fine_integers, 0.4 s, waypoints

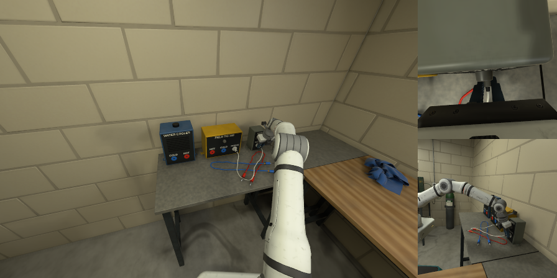R 816 -177 915, 36 11 -93, 29 -96 0, 14. Base. Camera 9 153 1488, 84 3 -54, 4 -100 0
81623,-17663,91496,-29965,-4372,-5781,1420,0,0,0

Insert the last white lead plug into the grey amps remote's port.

83170,-17166,91523,-29872,-4293,-6276,19,6,0,0
